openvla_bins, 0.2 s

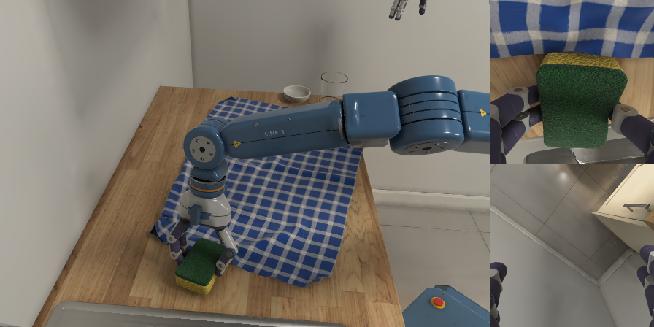R 524 -483 1367, -6 84 55, -79 30 -54, 126, tips 0 -75 146, 12 74 147, -12 74 147. L -81 180 780, -11 91 40, 92 24 -31, 51, tips 0 37 145, 12 -30 146, -12 -31 147. Camera 646, 2 -80 -60

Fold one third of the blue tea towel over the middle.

128 128 128 128 128 128 255 128 128 128 128 128 128 128 128 128 127 129 129 129 109 113 72 128 128 128 128 128 128 128 128 128
